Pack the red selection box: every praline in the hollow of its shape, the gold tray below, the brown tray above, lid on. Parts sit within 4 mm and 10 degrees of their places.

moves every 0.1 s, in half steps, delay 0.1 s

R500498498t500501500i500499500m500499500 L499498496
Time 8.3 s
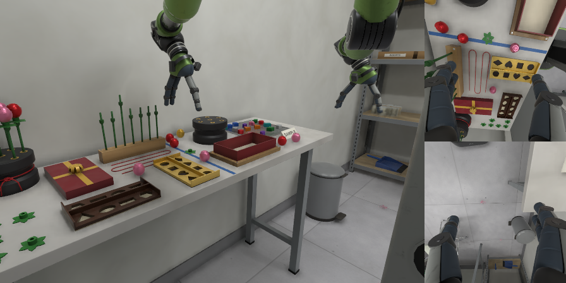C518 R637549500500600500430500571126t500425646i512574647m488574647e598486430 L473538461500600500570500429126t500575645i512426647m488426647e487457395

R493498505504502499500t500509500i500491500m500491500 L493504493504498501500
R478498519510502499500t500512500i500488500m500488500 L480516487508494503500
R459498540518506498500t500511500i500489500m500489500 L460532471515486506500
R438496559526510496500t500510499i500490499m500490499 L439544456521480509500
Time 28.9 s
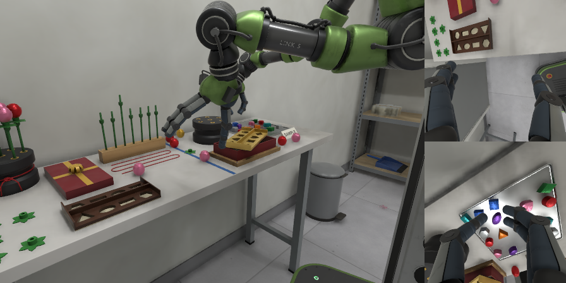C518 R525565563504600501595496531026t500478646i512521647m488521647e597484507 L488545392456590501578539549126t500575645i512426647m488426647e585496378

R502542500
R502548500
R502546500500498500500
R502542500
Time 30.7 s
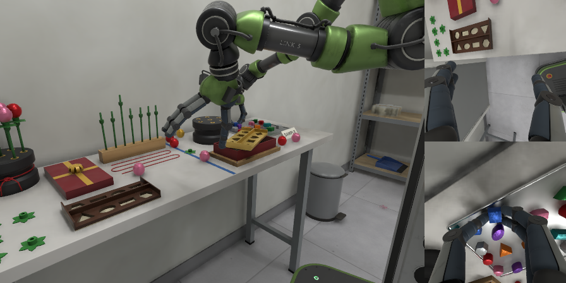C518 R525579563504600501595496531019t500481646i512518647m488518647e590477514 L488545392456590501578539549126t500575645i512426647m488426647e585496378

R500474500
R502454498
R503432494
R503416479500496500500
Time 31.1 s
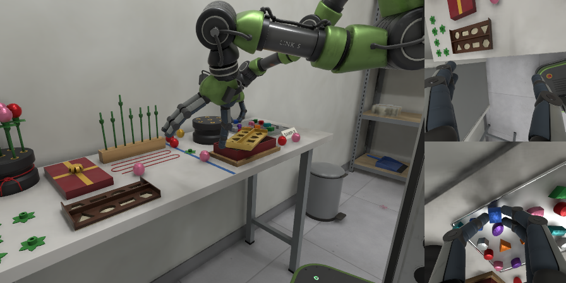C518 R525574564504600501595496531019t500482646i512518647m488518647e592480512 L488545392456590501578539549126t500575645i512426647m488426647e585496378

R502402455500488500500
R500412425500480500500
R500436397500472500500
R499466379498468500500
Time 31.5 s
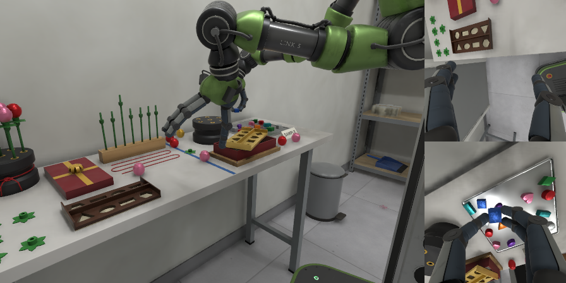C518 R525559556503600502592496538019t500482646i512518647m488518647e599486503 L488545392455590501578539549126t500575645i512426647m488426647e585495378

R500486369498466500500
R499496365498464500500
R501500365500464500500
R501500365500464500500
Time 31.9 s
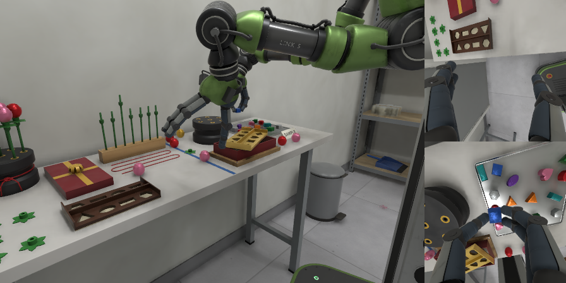C518 R524556533503600502583496556019t500482646i512518647m488518647e605492491 L488545392456590501578539549126t500575645i512426647m488426647e585496378

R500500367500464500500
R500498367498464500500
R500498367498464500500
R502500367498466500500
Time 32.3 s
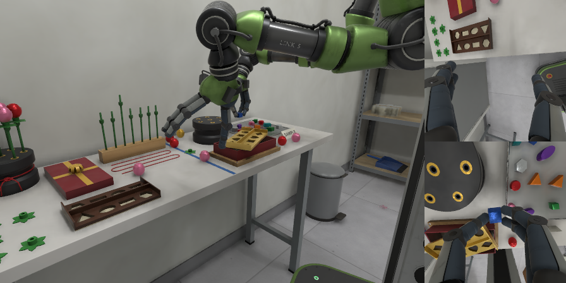C518 R523556510502600503569496573019t500482646i512518647m488518647e610494483 L488545392456590501578539549126t500575645i512426647m488426647e585496378

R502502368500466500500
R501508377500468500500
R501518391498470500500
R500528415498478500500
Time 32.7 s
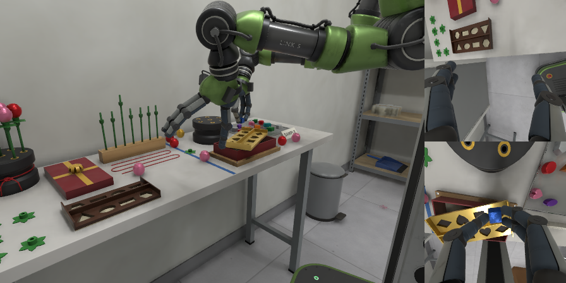C518 R523557488502600504553495585019t500482646i512518647m488518647e614495477 L488545392456590501578539549126t500575645i512426647m488426647e585496378

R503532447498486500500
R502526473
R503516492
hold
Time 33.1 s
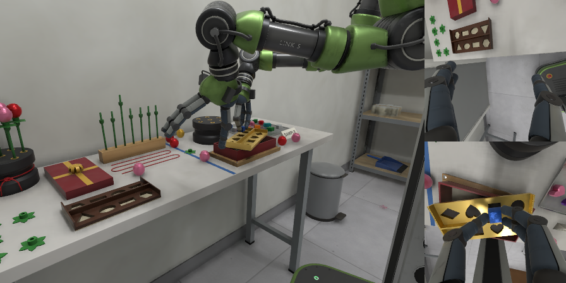C518 R523562479501600504545496589019t500482646i512518647m488518647e614495476 L488545392456590501578539549126t500575645i512426647m488426647e585496378

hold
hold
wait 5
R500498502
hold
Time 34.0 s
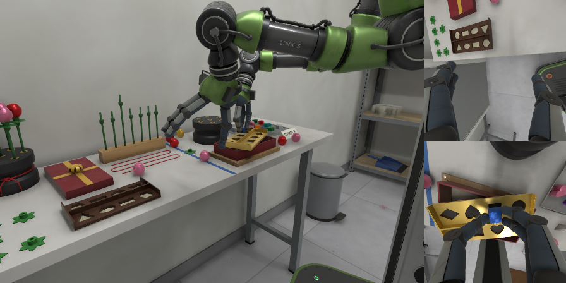C518 R523563479501600504545496589019t500482646i512518647m488518647e614495476 L488545392456590501578539549126t500575645i512426647m488426647e585496378

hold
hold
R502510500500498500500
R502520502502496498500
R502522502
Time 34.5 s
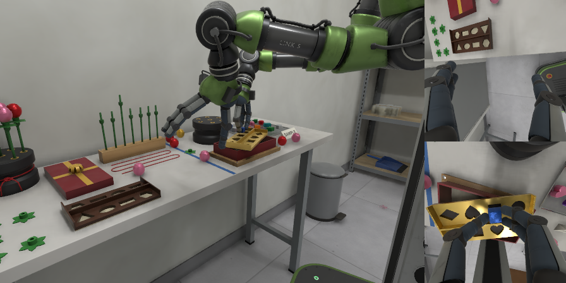C518 R522563479501600504545496589019t500482646i512518647m488518647e614495476 L488545392456590501578539549126t500575645i512426647m488426647e585496378

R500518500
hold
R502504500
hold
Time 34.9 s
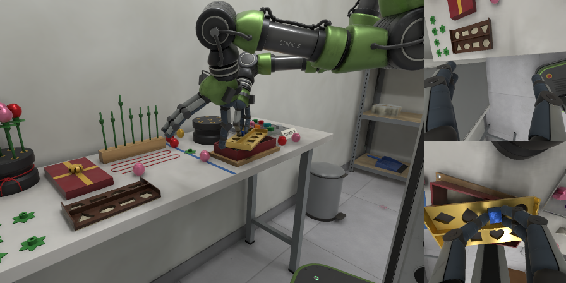C518 R522566479502600504544495590018t500482646i512518647m488518647e612495476 L488545392456590501578539549126t500575645i512426647m488426647e585496378

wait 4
Rt500503499i500497499m500497499
Rt500501500i500499500m500499500
Rt500498500i500502500m500502500
Rt500497500i500503500m500503500
Rt500495500i500504500m500504500
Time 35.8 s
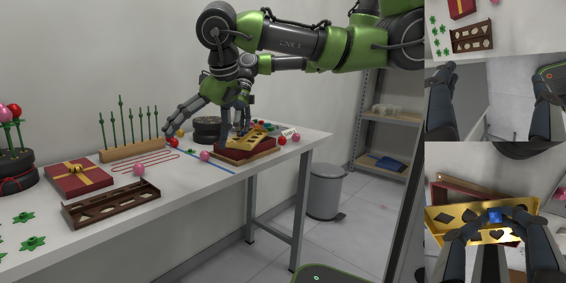C518 R522566479502600504544495590020t500482646i512519647m488519647e612495476 L488545392456590501578539549126t500575645i512426647m488426647e585496378

hold
hold
Rt500496501
R502492500
R502476500t500496501
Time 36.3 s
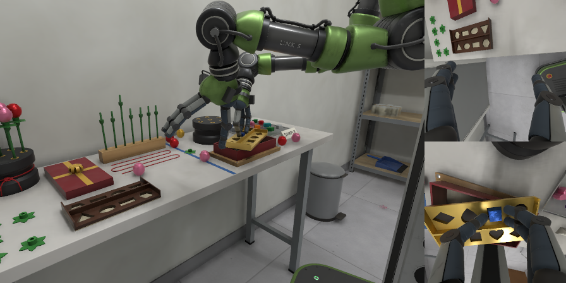C518 R523566480502600504544495590027t500478645i512523647m488523647e612495476 L488545392456590501578539549126t500575645i512426647m488426647e585496378

R505464509500492500500t500498500
R512456529500480502500t500501499m500500499 L502498500
R524464555498462500500i500499499m500499499
R534476582498442500500
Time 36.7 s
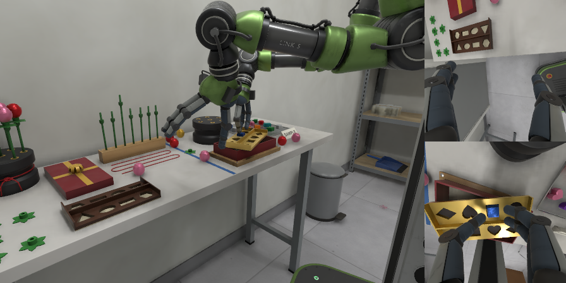C518 R523562481502600504540495592030t500475646i512523647m488523647e613495476 L488545391456590501578538549126t500575645i512426647m488426647e585496378

R540490601498428500500t500501500
R546496611500422500500
R548504612505422503500
R548512610512428511500
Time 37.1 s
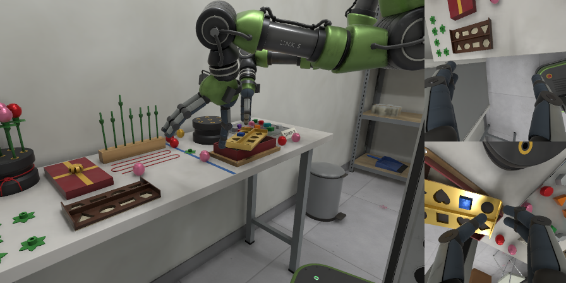C518 R529559497499600504503496600028t500477645i512521646m488522647e610494480 L488545392456590501578539549126t500575645i512426647m488426647e585496378

R544532595512438511500
R532558570504448501500
R520568544499462490500
R509560521494478487500
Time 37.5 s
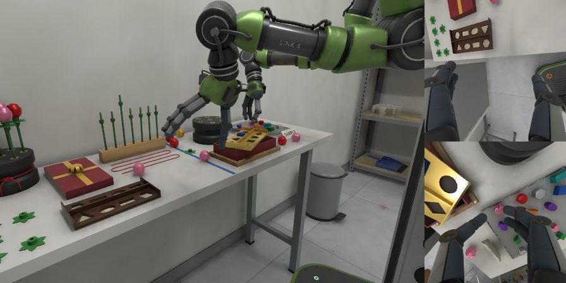C518 R537564514492599507465491593028t500477645i512522646m488522647e609494484 L488544392455590501578539549126t500575645i512426647m488426647e585496378

R503540508497490490500
R500520502497496494500
R502506500500498498500
hold
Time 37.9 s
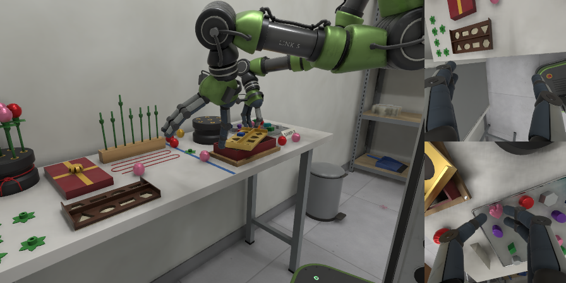C518 R538572516498600503455496589028t500477645i512522646m488522647e603491488 L488545392456590501578539549126t500575645i512426647m488426647e585496378

hold
hold
hold
hold
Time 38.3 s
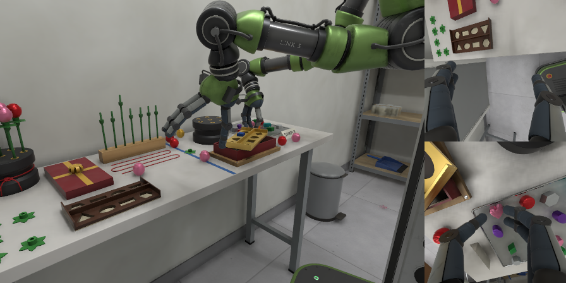C518 R538572516498600503455496589028t500477645i512522646m488522647e602491488 L488545392455590501578539549126t500575645i512426647m488426647e585496378

R502510500
R502522502
R502528502500498500500
R502528502
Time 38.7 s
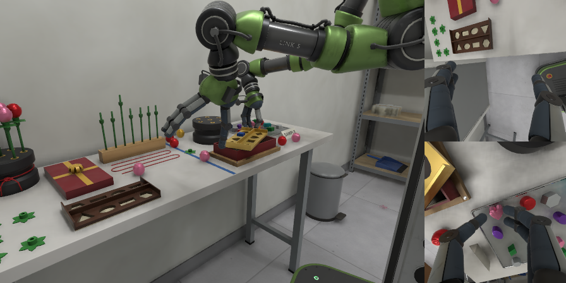C518 R538574516498600503455496589028t500477645i512522646m488522647e602491489 L488545392456590501578539549126t500575645i512426647m488426647e585496378

R502522500
R502518500
hold
hold
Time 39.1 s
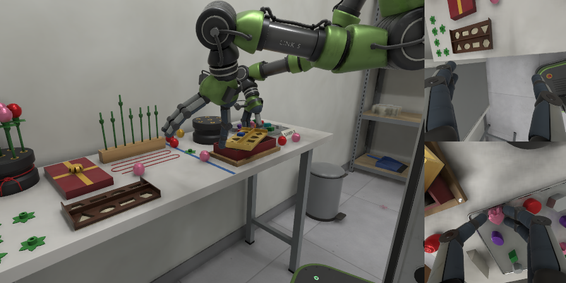C518 R538578517498600503454496589028t500477645i512522646m488522647e600490490 L488545392456590501578539549126t500575645i512426647m488426647e585496378

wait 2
Rt500505500i500496500m500495500
hold
Ri500496500m500495500
Rt500501500i500499500m500499500
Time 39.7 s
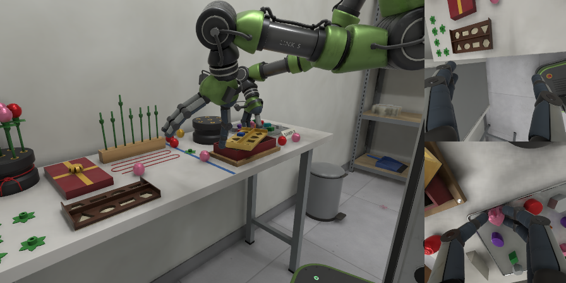C518 R538579517498600503454496589023t500479646i512520647m488520647e600490490 L488545392456590501578539549126t500575645i512426647m488426647e585496378

Rt500505498i500497499m500497499
hold
R502492500t500507498i500495498m500495498
R502476500t500506498
R502452498503500506500i500495499
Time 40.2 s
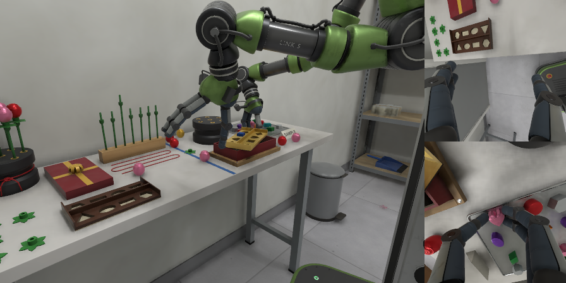C518 R538579517498600503454496589022t500480645i512519647m488519647e600490490 L488545392456590501578539549126t500575645i512426647m488426647e585496378

R501428494508502513500
R499414482515492522500
R495408466523476533500
R489426451523456533500
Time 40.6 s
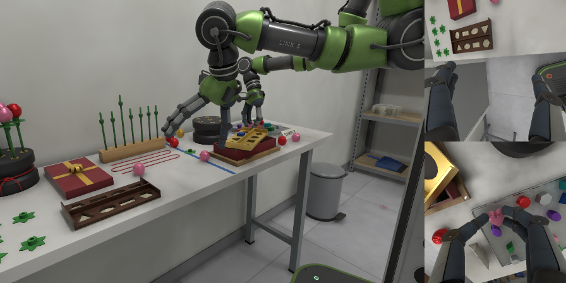C518 R537566515490599509453487588021t500481645i512519647m488519647e611494483 L488545392456590501578539549126t500575645i512426647m488426647e585496378

R486454441522438525500
R481480438520426515500
R479496438519422507500
R478500441517420504500
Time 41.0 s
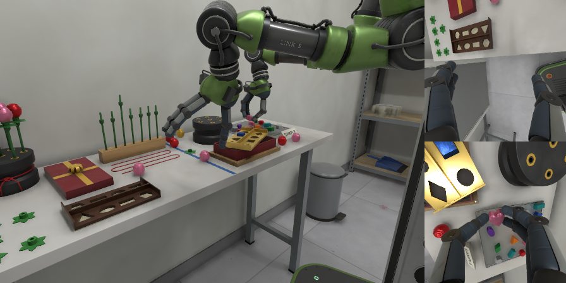C518 R534559507473595515432470567021t500481645i512519647m488519646e617496478 L488544391455590501578539549126t500575645i512426647m488426647e585496378

R480500440516420500500
R482498442516420498500
R482498442516420496500
R482498442513422494500
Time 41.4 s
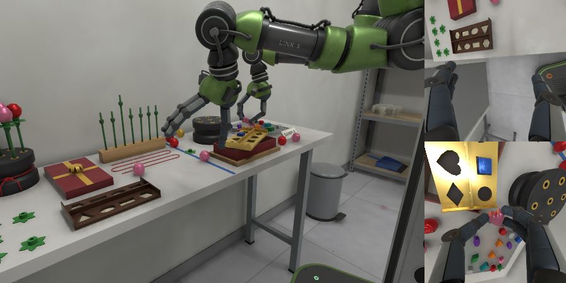C518 R530559497466594509410465525021t500481645i512519647m488519646e617496475 L488545392456590501578539549126t500575645i512426647m488426647e585496378

R480500440513422490500
R478498441512422486500
R475498439514422484500
R475498437511422480500
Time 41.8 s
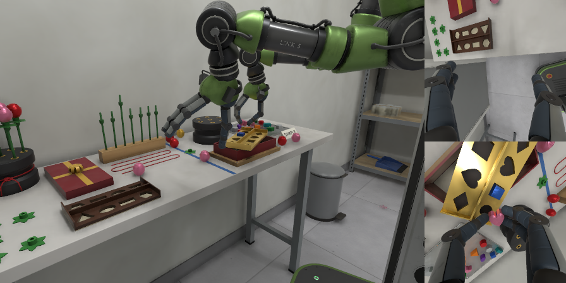C518 R526559487468595501407469479021t500481645i512519647m488519646e613495474 L488545392456590501578539549126t500575645i512426647m488426647e585496378

R475498435511422478500
R475500435511428474500
R475506437510436470500
R479514448508450471500
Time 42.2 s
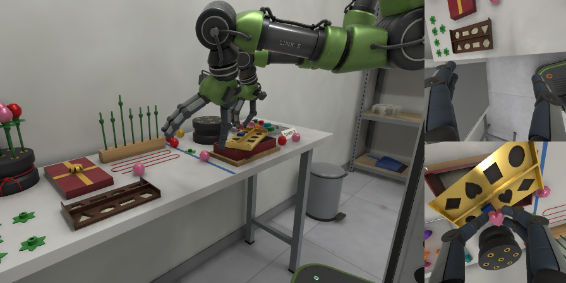C518 R521559476482598496424484437021t500481645i512519647m488519646e604493471 L488545392456590501578539549126t500575645i512426647m488426647e585496378

R487520463505466479500
R495520480502482488500
hold
R502504500
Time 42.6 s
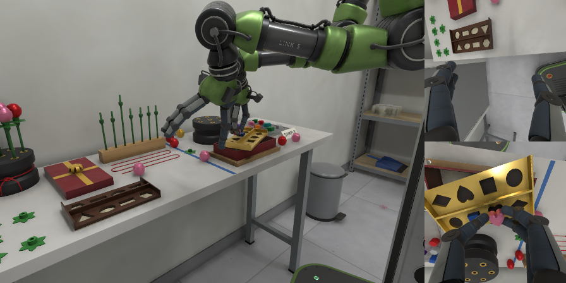C518 R518562468497600497440496420021t500481645i512519647m488519646e594490468 L488545391456590501578538549126t500575645i512426647m488426647e585496378

hold
hold
hold
hold
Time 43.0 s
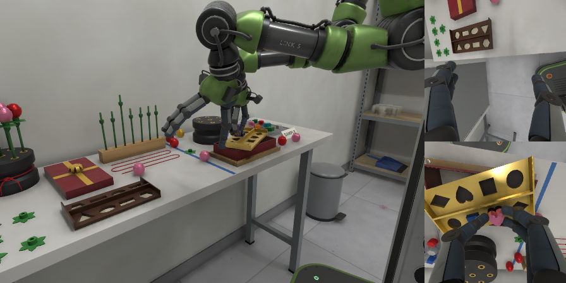C518 R518563468498600497440496420021t500481645i512519647m488519646e593489467 L488545391456590501578539549126t500575645i512426647m488426647e585496378

hold
R502506502500502498500
R502512502500504498500
R500516502500504498500
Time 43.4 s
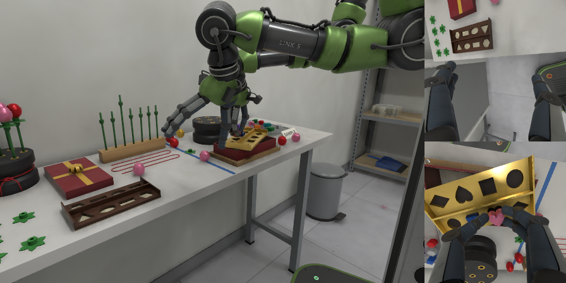C518 R518563468498600497440497420021t500481645i512519647m488519646e593489467 L488545391456590501578538549126t500575645i512426647m488426647e585496378

R500516502500504498500
R502514502
R502510502t500504499i500495498m500495499
hold
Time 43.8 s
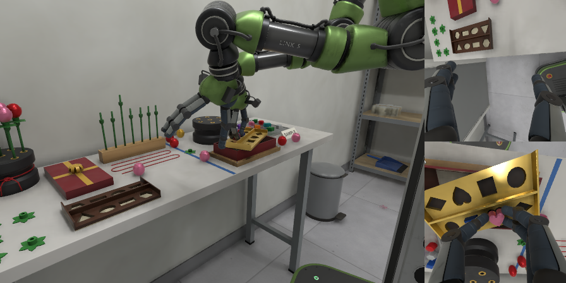C518 R518566469500600497438497421021t500481645i512519647m488519646e591488467 L488545391456590501578538549126t500575645i512426647m488426647e585496378

R502502500
hold
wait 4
Rt500502499i500498499m500498499
Rt500501500i500499500m500499500
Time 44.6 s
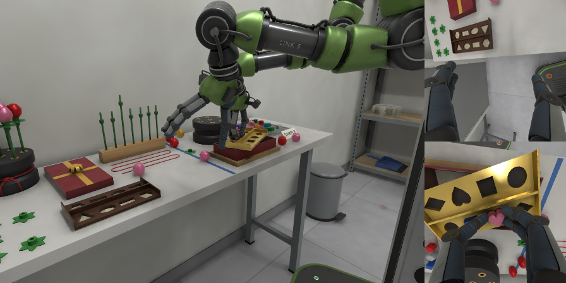C518 R518567469500600497438498421021t500480645i512519646m488519647e590488467 L488545391456590501578538549126t500575645i512426647m488426647e585496378

Rt500498500i500502500m500502500
Rt500497500i500503500m500503500
Rt500496500i500503500m500503500
hold
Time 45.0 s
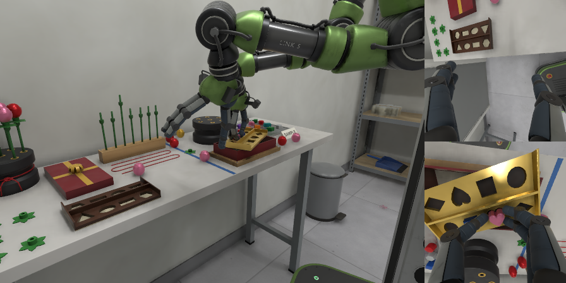C518 R518567469500600497438497421025t500479645i512521646m488521647e590488467 L488545391456590501578538549126t500575645i512426647m488426647e585496378

Ri500501500
hold
R504492501t500498501
R502478502t500497501
R507464509500496500500t500498501m500501500
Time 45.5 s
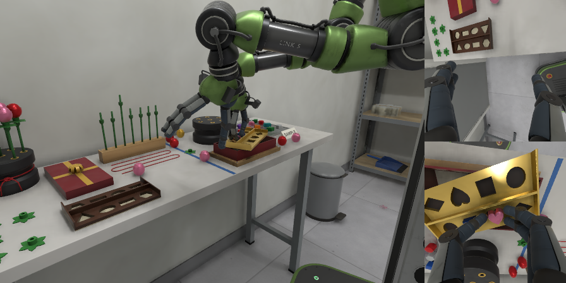C518 R518566469500600497438498421029t500476645i512522646m488522647e591488467 L488545391456590501578538549126t500575645i512426647m488426647e585496378

R515458524500490500500t500499500
R533466548500482500500t500501500
R547476576500474502500i500501500
R562488598500468500500
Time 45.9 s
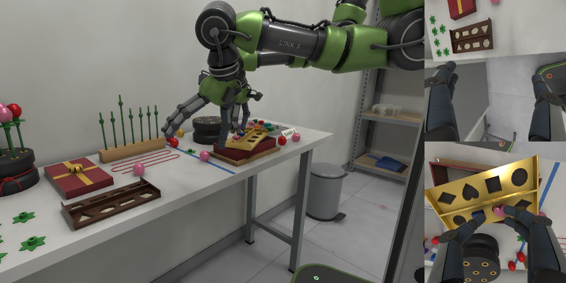C518 R520560472500600497442497418030t500475646i512522646m488523647e595490469 L488545391456590501578538549126t500575645i512426647m488426647e585496378

R568494608500464500500
R570498611500462500500
R568498612500460502500
R568498612500460502500
